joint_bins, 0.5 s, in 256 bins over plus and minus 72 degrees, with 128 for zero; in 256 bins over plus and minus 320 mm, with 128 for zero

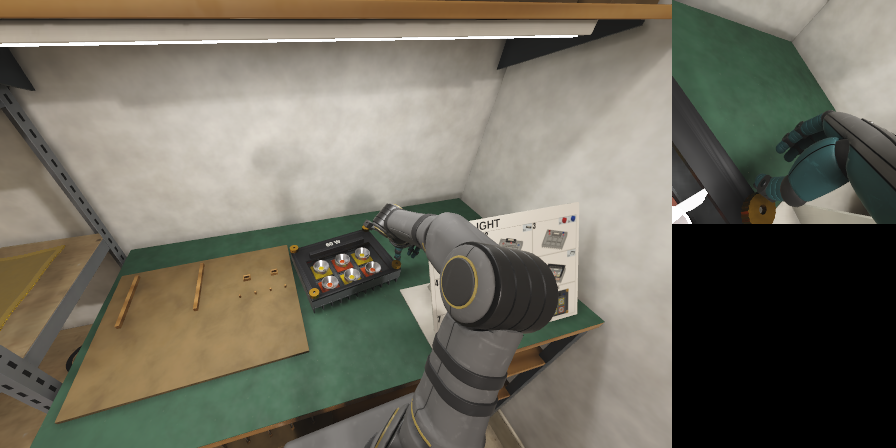R joints 59 21 46 106 -61 52 91, 468 -225 76, 0 0 -100, 31 -95 0, 32, tips 19 21 104, 18 65 105, 4 65 105. Torso joints 494. Base. Camera 22 131 619, 75 -24 -62, -31 -95 0

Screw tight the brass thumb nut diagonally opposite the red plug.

128 121 130 135 131 127 131 132 125 124 128 128 128 128 128 128 128 128 128 128 128
